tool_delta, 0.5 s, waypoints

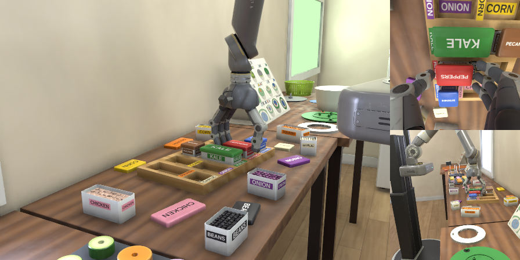R 125 296 1061, -2 100 1, -77 -2 64, 91, tips 0 -59 176, 30 56 178, 0 56 178, -30 56 178. Base. Camera 1220, 0 24 97, 100 2 0

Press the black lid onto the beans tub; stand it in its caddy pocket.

R531492468500500496495t500504500i500496500m500496500r500496500
